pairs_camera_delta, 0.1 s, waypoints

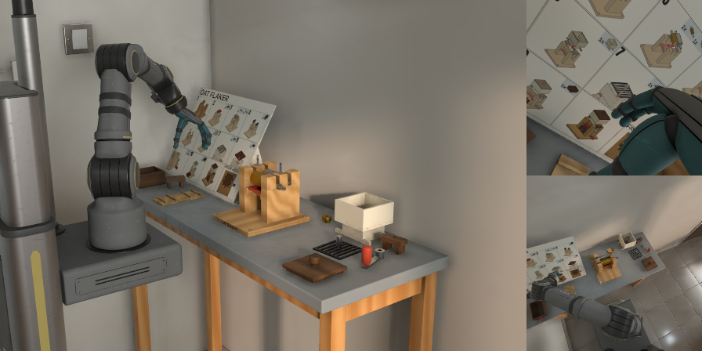R -211 -89 1975, -9 97 22, 92 0 38, 74, tips 13 -4 105, 18 82 105, 3 83 105. Base. Camera 610, -1 -96 -28

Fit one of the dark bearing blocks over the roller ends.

position x=-43 y=+44 z=+49 rotation rx=+2.6 ry=+3.2 rz=-3.4 grip=-1 thumb thumb_x=+0 thumb_y=+0 thumb_z=+0 index index_x=+0 index_y=+0 index_z=+0 middle middle_x=+0 middle_y=+0 middle_z=+0 | base forward=+1 left=-1 turn_left=+0.0
